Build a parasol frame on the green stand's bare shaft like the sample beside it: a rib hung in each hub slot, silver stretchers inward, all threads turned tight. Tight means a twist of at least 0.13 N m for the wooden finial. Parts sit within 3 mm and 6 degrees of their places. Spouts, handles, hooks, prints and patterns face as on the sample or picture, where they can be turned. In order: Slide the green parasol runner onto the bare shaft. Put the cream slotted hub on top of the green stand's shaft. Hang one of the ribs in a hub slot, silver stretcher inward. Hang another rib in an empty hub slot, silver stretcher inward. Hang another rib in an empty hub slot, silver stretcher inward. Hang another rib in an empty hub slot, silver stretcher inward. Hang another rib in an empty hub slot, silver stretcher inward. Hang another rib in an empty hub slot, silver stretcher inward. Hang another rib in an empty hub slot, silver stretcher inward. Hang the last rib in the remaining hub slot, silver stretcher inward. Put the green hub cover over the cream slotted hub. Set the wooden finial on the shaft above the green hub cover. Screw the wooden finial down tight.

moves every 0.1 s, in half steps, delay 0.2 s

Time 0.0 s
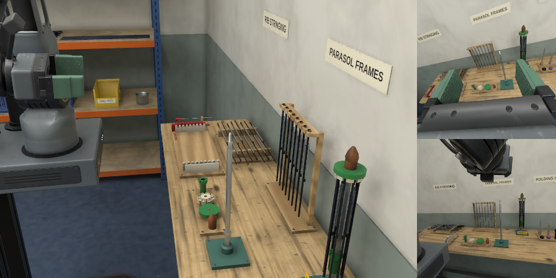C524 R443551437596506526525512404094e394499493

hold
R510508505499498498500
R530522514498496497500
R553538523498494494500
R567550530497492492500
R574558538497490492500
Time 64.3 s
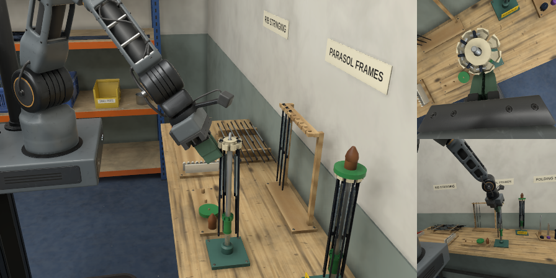C524 R505600449556582490481500402002e421505487

R501500502500510500507
hold
hold
hold
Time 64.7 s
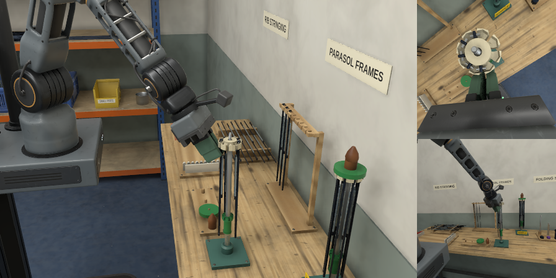C524 R506600450555582483470500405010e421505489

hold
hold
hold
hold
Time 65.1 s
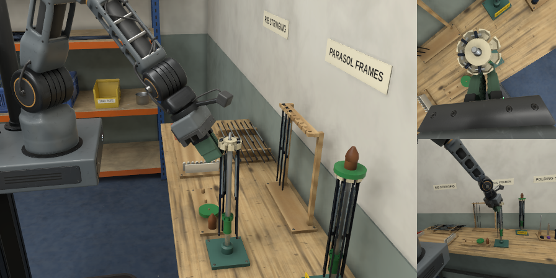C524 R506600450555582483470500405008e421505489

R486500504
R475500513500498500506
R485500536500494500500
R505500559500490500500
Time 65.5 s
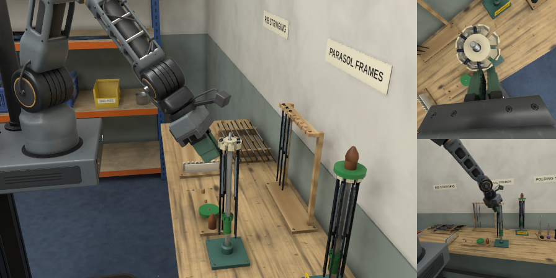C524 R504600451555582483470500405008e420504490

R525502579500488500500
R542504592500484500500
R560508590500482500500
R572510582500482500500
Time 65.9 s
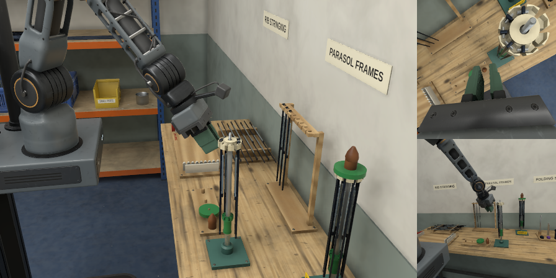C524 R506600465556582488478500402014e418503494

R577508579502482499500
R577508579502482499500
R579508578499482498500
R580508579499482498500
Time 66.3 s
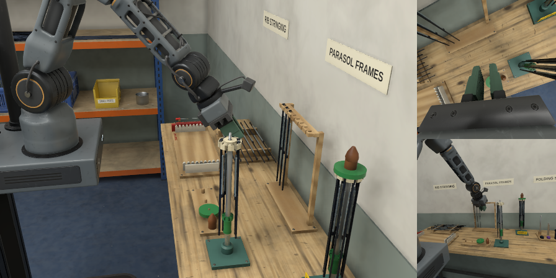C524 R521602484557582496492501400014e427506497

R580508579500482500500
R579508575502482499500
R575506557502484499500
R569504537500488500500
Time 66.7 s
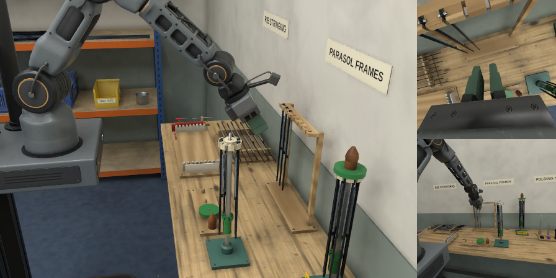C524 R539604501557582503506500400014e439513501

R555502519499492498500
R538500507
R519498500
hold
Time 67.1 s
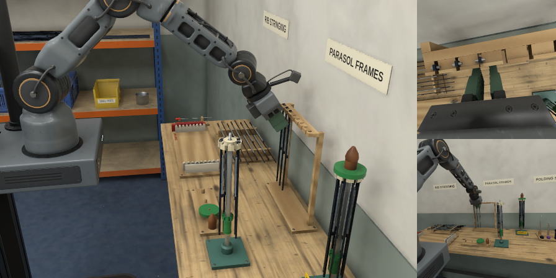C524 R552605509557582508514500401014e449521504

hold
R500500500500500500486
hold
hold
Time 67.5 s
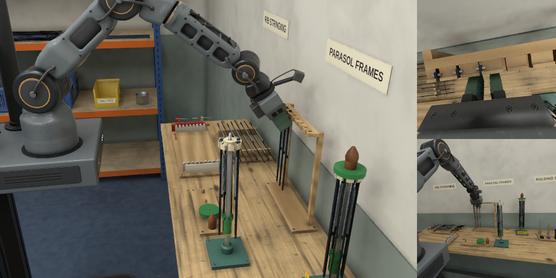C524 R553605509557581508514500401014e451522504

hold
hold
hold
hold
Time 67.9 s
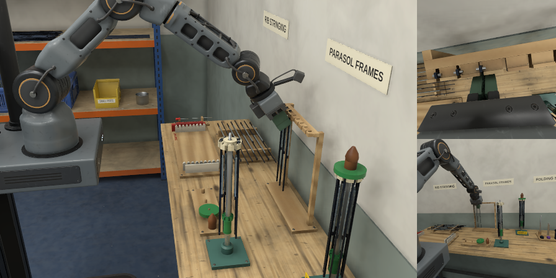C524 R553605509557582508514500401002e451523504

hold
hold
R500496500
R497492499
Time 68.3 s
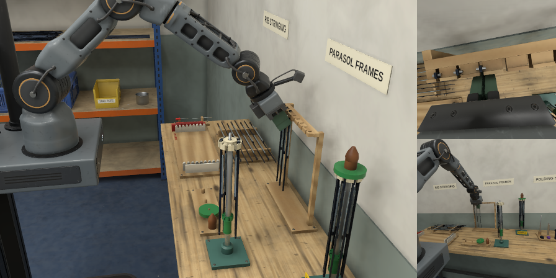C524 R553605509557582508514500401002e451523504

R486492497
R473492496
R459484491500496500500
R443478482501494502500
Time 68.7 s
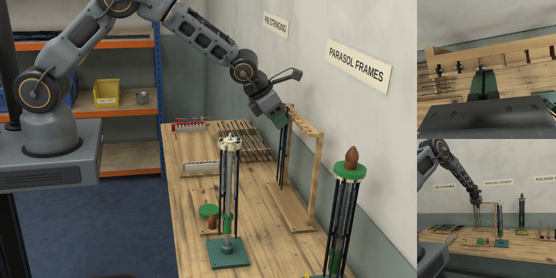C524 R551604509557581508514500401002e450521504

R429480460501492502500
R422488438500490500500
R421494425500488500500
R420496421501488502500
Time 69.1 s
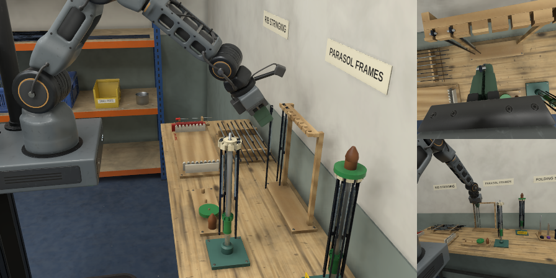C524 R538600502557582511518500402002e440513502

R421496422501490502500
R421496422500490500500
R423496421500490500500
R424496418500490500500
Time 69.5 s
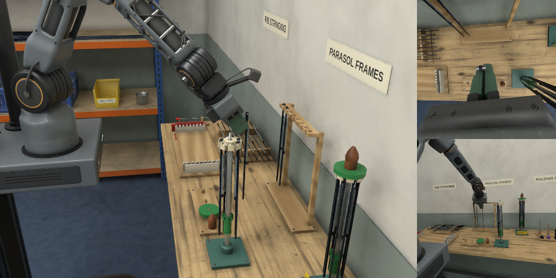C524 R522599486556581515525500403002e429507495

R425498417501490502500
R431498416501490502500
R456502407498488501500
R485504400498488501500
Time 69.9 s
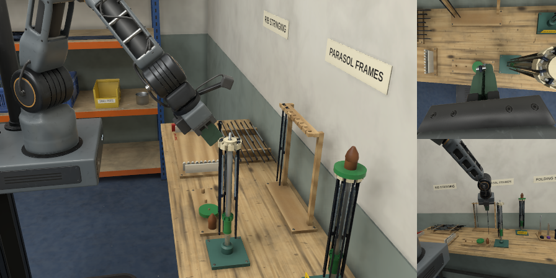C524 R504598466555581520534500406002e420504490

R507506407501490502500
R516506428500494500500
R513504461
hold
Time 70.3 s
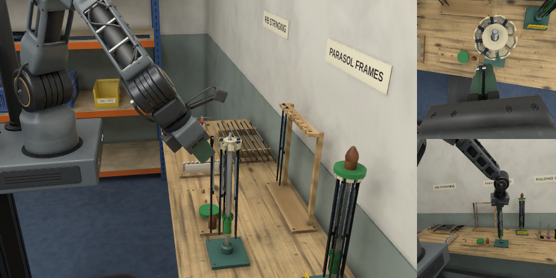C524 R502598446553581524541500409002e422508480

hold
hold
R510500505
R520500509
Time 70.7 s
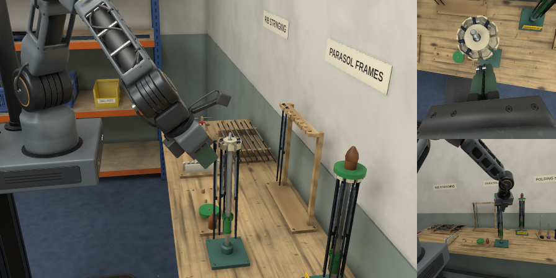C524 R503599443553581524541500409002e424510477

R518502510
R512502504
R507504503
R501508502500502500500
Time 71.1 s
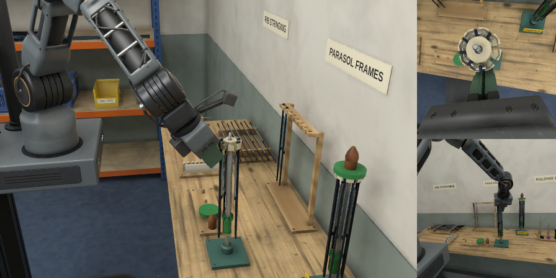C524 R506599444553581524541500409002e426510477

R498506504500514500500
R497502507500528500500
R497500509500532500500
R498500508500534500500
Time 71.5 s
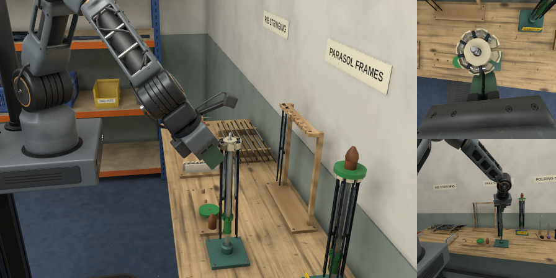C524 R506600445555581520534500406002e426510478

R499500510500534500500
R499500510500534500500
R501500509500534500500
R501500509500534500500
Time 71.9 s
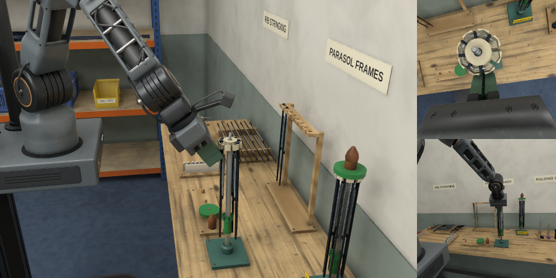C524 R506600447558581505509500400002e423507483

R501500509499532503500
R501500509499532503500
R502502506500526500500
R500502504500516500510
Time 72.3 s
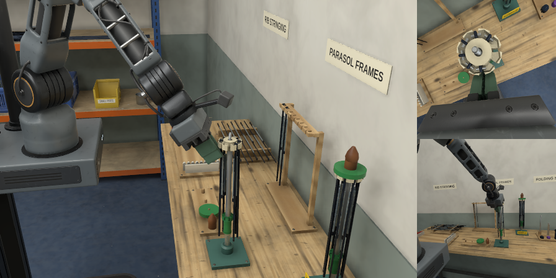C524 R506600449557582490483500401002e421505487

R501500502500508500507
hold
hold
hold
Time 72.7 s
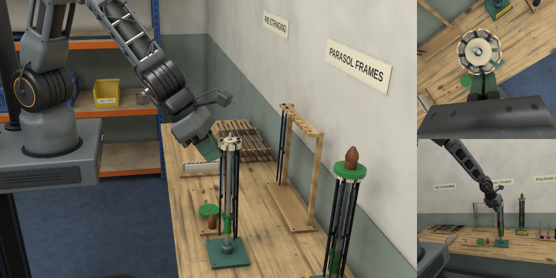C524 R506600450556581484472500404002e421505489

hold
hold
hold
hold
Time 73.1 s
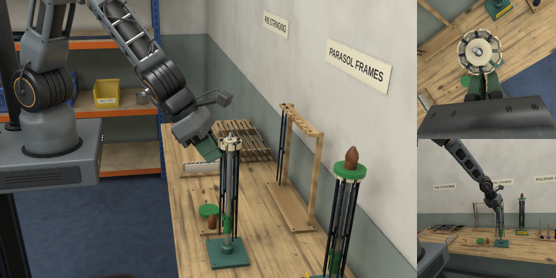C524 R506600450556582484472500404008e421505489

R486500504
R474500512500500500506
R483500532500496500500
R501500554500492500500
